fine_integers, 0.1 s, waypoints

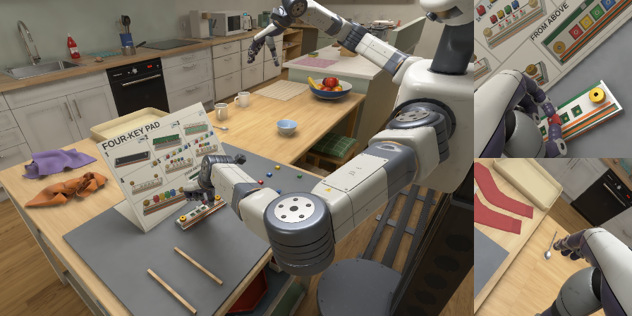R 615 -108 402, 0 0 -100, 100 0 0, 96, tips 15 -12 123, 21 106 124, 4 106 125, -13 107 122, -28 104 102. L 562 355 57, 0 -1 -100, -98 21 0, 3, tips 18 -33 107, 19 -58 109, 6 -44 66, -10 -41 59, -22 -41 54. Base. Camera 99 828 633, 49 -70 -53, -83 -56 -3
61540,-10777,40167,22214,22212,6,9600,1495,-1202,12307,2112,10564,12424,395,10633,12532,-1255,10668,12163,-2815,10436,10223,56179,35533,5684,19742,-24354,50,280,1775,-3315,10660,1851,-5769,10875,611,-4421,6636,-955,-4131,5884,-2151,-4103,5361,0,0,0

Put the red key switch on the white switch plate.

61595,-10808,40150,22215,22215,1,9600,1492,-1200,12307,2113,10562,12425,393,10631,12533,-1256,10666,12164,-2816,10434,10224,58500,39533,4495,19664,-24533,27,74,1748,-3603,10569,1922,-5356,10654,610,-4430,6637,-958,-4140,5860,-2100,-4024,5442,2,-13,1
